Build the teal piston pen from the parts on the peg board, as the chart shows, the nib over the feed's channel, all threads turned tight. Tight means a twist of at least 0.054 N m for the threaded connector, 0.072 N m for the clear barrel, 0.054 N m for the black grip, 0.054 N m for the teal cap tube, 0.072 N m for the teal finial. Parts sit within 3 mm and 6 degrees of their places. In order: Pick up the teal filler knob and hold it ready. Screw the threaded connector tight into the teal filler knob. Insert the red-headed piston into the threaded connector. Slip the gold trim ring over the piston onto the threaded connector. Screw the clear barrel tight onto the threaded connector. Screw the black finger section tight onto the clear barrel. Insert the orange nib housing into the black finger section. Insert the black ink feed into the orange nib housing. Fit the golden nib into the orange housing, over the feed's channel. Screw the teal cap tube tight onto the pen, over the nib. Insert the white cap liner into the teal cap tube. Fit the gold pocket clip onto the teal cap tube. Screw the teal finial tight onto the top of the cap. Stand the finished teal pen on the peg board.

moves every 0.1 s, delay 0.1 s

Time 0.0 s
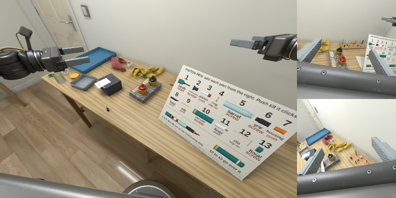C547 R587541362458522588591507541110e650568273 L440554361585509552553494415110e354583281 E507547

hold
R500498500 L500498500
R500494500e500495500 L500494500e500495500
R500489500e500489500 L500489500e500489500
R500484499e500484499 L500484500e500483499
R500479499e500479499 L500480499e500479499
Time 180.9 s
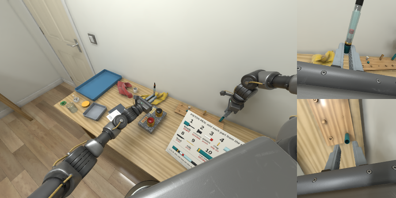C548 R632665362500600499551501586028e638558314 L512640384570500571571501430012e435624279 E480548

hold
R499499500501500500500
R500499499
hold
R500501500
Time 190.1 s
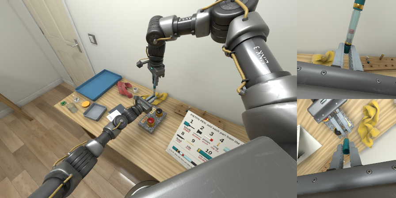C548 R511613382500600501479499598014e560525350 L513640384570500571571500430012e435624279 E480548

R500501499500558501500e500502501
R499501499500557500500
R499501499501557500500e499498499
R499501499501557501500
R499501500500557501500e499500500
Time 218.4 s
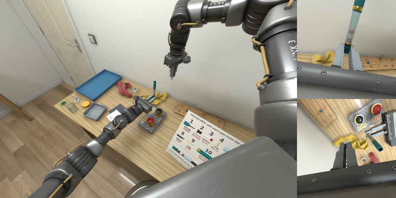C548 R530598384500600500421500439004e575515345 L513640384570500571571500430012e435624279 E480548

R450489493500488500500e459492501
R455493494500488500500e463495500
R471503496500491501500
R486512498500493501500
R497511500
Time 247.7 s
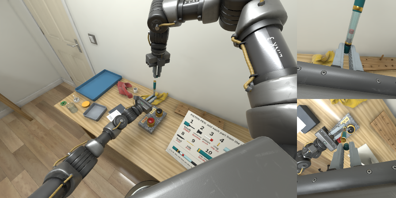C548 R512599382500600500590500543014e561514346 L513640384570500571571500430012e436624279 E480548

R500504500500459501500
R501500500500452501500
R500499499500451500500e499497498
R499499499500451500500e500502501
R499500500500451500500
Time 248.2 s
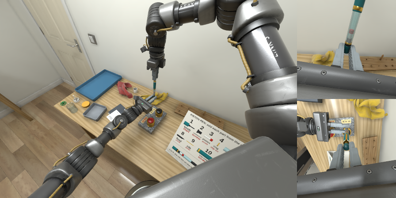C548 R511602382500600500531500595014e558513346 L513640384570500571571500430012e435624279 E480548

R501500501500450500500e501501500
R501500500500450500500
R500500499500451500500e501502501
R499499499500454500500
R500499500500470500500
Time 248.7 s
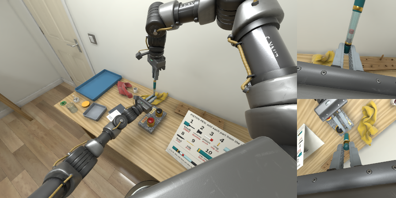C548 R511602382500600500451500587014e558513345 L513640384570500571571500430012e435624279 E480548

R500500500
hold
R500500500500500500500
hold
R500500499500499500500
R500501499501493500500
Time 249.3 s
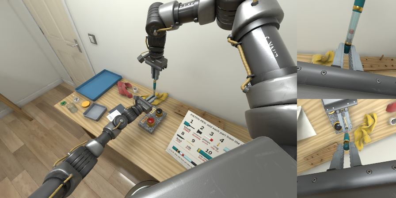C548 R511602382500600500430500571014e558513345 L513640384570500571571500430012e435624279 E480548

R500503499501486500500
R500504499501483500500
R500504500500483500500
R500503500500483500500
R500502500500484500500
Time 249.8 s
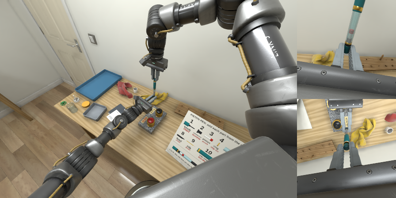C548 R511604382500600501415500553014e558512345 L513640384570500571571500430012e435624279 E480548

R500502500500490500500
R500502500500501500500
R500502499500523500500
R500501500500544500500
R500501500500555501500
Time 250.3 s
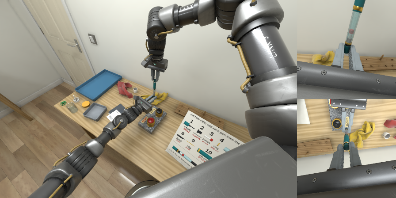C548 R511605382500600501419499559014e558514346 L513640384570500571571501430012e435624279 E480548

R500500500500557501500
R500500500500556500500
R500500499500557500500
R499500500500557500500e502504501
R500500500500556501500
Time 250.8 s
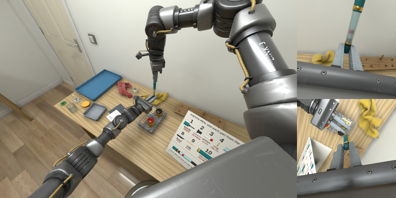C548 R511605382500600501511499599014e560519348 L513640384570500571571500430012e435624279 E480548

R500500500500556501500e500500500
R500500499500556500500
R500500499500556500500e499499500
R500500500500557501500e500499500
R500500500500557501500e500498499
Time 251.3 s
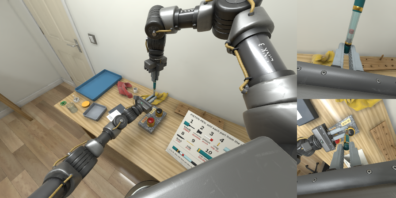C548 R511605382500600501591500541014e560520348 L513640384570500571571500430012e435624279 E480548

R500500500500557500500
R500500499500556500500e499500500
R500501499500557500500e500499500
R500500499500557501500e500498500
R500500500500556501500e501500500
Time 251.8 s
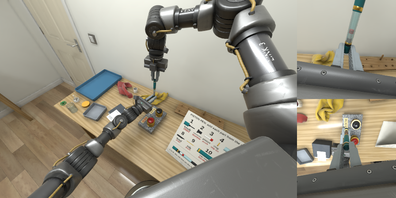C548 R511605382500600501586500450014e560520348 L513640384570500571571500430012e435624279 E480548

R500500500500557500500e500499499
R500500500500557500500e500501500
R500500500500557501500e499501501
R500501499500556501500e501501501
R500500499500557501500e500500500
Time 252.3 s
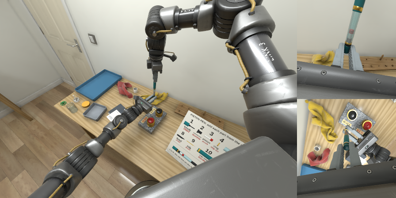C548 R511605382500600501490501400014e561520348 L513640384570500571571500430012e435624279 E480548

R500500499500558500500e500501500
R500500500500557500500e499500500
R500500500500557501500e500499500
R500501500500556501500
R500501499500553501500
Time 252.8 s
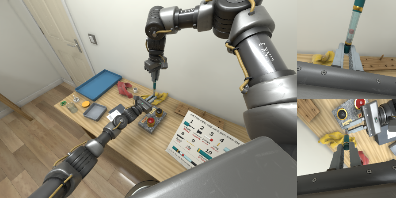C548 R511605382500600501409501459014e561520348 L513640384570500571571500430012e435624279 E480548

R500500500500534500500
hold
R499500500500502500500
R499500499
hold
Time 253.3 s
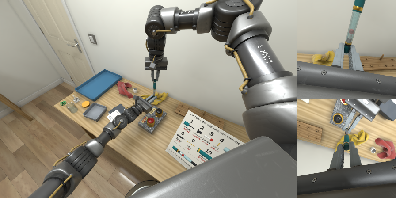C548 R511605382500600501400500499014e561522349 L513640384570500571571500430012e435624279 E480548

R500500500500500500510
R500501500500500500508
hold
hold
R500499500500496500500
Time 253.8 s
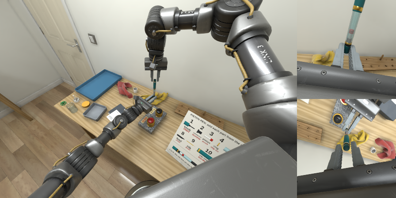C548 R511606382500600501400500499022e561522349 L513640384570500571571500430012e435624279 E480548

R500499499500477500500
R500499499500456500500e498489496
R500500500500445499500
R500499500500443499500
R500499500500443500500
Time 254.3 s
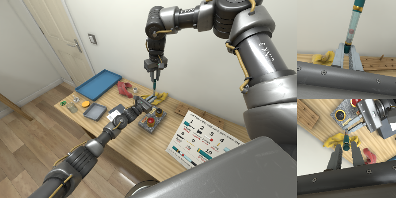C548 R511605382500600501421501439022e560518347 L513640384570500571571500430012e435624279 E480548

R500500500500443500500
R500500500500444499500
R500500499500444499500e497495498
R500500499500443499500e500500500
R500499500500444499500
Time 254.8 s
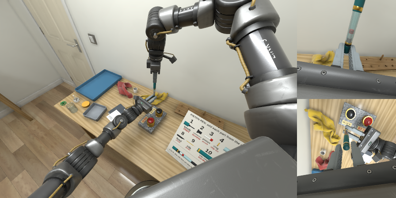C548 R511605382500600501513501401022e559516346 L513640384570500571571500430012e435624279 E480548

R500499500500443500500e500500500
R500499500500443500500e502502501
R501500500500443499500
R500500500500444499500e500500500
R499500499500444500500
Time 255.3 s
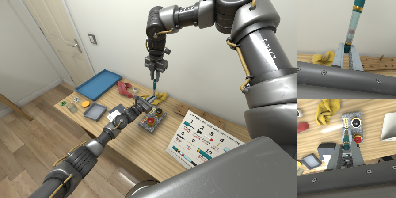C548 R511605382500600501592500462022e558515346 L513640384570500571571500430012e435624279 E480548

R500500499500443500500e502502501
R500499500500442499500
R500500500500443499500e500501500
R500499500500444500500
R500500500500443500500e502502501
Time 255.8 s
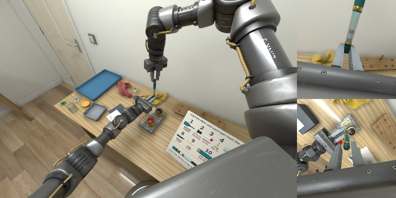C548 R511605381500600501579499561022e559515346 L513640384570500571571500430012e435624279 E480548

R500499500500443500500
R500500500500444499500e500502501
R500499500500444499500e501503501
R500500499500443499500
R500500499500443500500e500499500
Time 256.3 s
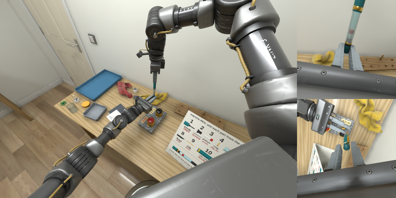C548 R511605382500600501487499599022e559515346 L513640384570500571571500430012e435624279 E480548

R500499500500447500500e501501501
R500500500500467500500
R500500500500487500500
hold
R500500500500500500478
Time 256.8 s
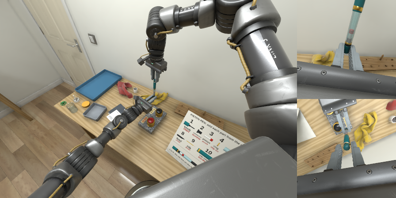C548 R511605382500600501432499573022e559515346 L513640384570500571571500430012e435624279 E480548

hold
hold
hold
hold
hold
R500499499500523500500
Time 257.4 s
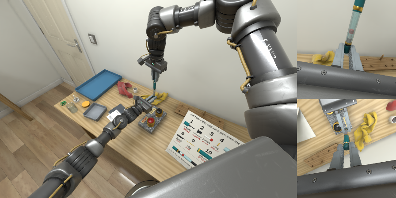C548 R511605382500600501432499573014e559515346 L513640384570500571571500430012e435624279 E480548

R500499499500547500500
R500500500500556500500
R500500500500557500500
R500500500500557501500e501503501
R500500500500557501500
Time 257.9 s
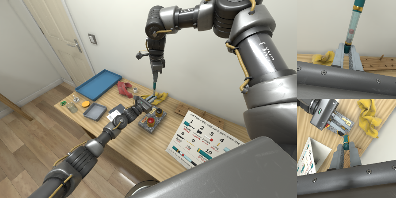C548 R511605382500600501511499599014e561520348 L513640384570500571571501430012e435624279 E480548

R499499499500556500500e499500500
R500500499500557500500e499499500
R500500499500557500500e499497499
R500500500500557501500
R500499500500556501500e501498499
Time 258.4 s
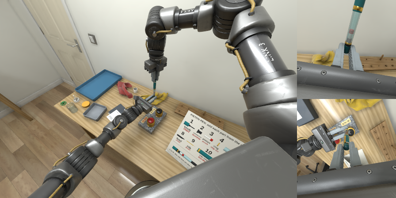C548 R511605382500600501587499549014e560520348 L513640384570500571571501430012e435624279 E480548

R500500500500556500500
R500500499500556500500e499498499
R500500499500558501500
R500499500500557501500e500497499
R500500500500557500500
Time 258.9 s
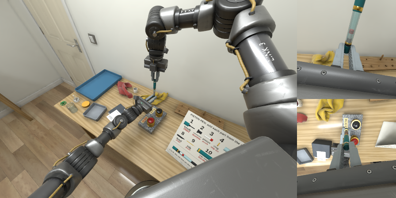C548 R511605382500600501587501450014e561520348 L513640384570500571571501430012e435624279 E480548

R500500500500556500500e498499500
R500500500500557501500
R499499499500557501500e500498499
R500500499500557501500
R500500499500556500500e499498499
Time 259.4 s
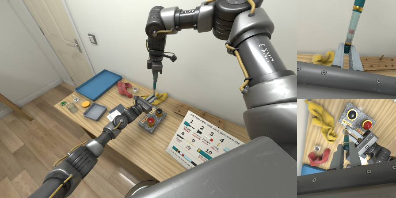C548 R511605381500600501489501401014e561520348 L513640384570500571571501430012e435624279 E480548

R500500500500557501500
R500500500500557501500e500497499
R500500500500557501500
R500499500500556500500
R500500500500554501500e502508503
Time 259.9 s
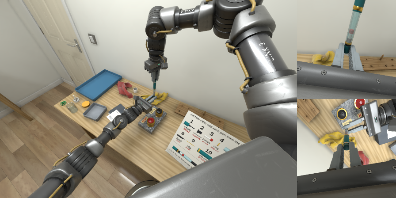C548 R511605382500600501409501460014e561521349 L513640384570500571571501430012e435624279 E480548

R500500500500533501500
R500500499500513500500
hold
hold
hold
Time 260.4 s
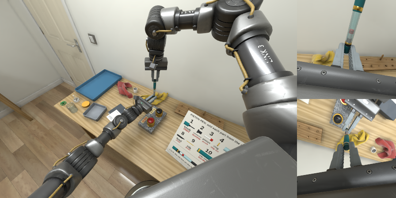C548 R511605382500600501400500499014e561522349 L513640384570500571571501430012e435624279 E480548

hold
R500500500500499500510
R500500500500500500508
R500500500500500500500
hold
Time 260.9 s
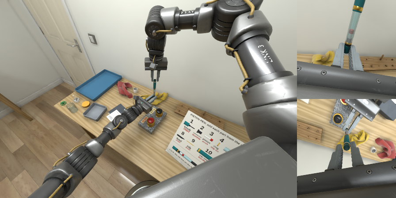C548 R511605382500600501400500499022e561522349 L513640384570500571571501430012e435624279 E480548

R500499500500487500500
R500499500500465500500
R500500499500450499500
R500500499500445499500e496489496
R499500499500443499500
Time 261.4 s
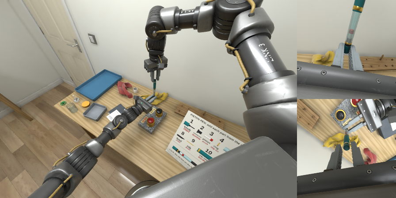C548 R511606381500600501421501439022e560519348 L513640384570500571571500430012e435624279 E480548

R500499500500444500500
R500500500499443499500
R500500500500443499500
R500500500500444500500e500497499
R500499500500443500500e502501500
